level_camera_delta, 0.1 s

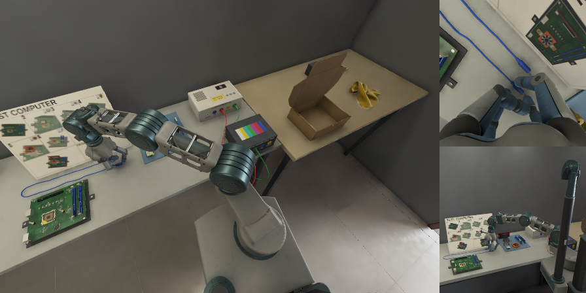R -495 697 387, -8 100 -4, 91 9 41, 0, tips 0 28 121, 18 0 157, 0 45 158, -18 0 157. Base. Camera 729, 0 82 57, 100 0 0

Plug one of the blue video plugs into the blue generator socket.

R502507500500500500500i500500500m500500499r500500500 B500500500
